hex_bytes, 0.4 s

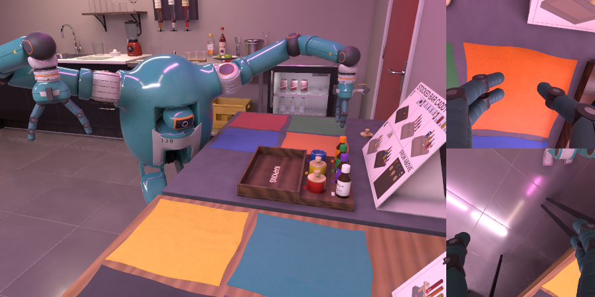R -470 292 856, 0 100 0, 93 0 37, 126, tips 0 -75 146, 12 74 147, -12 74 147. L 438 374 1148, 0 100 0, -23 0 -97, 42, tips 0 30 146, 12 -29 147, -12 -29 146. Base. Camera 485, -1 38 92, 100 2 0

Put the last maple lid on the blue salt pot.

800800800800800800000800800800800800800800800800ACD4B98667F87FE745AB2800800800800800800800800800800800800
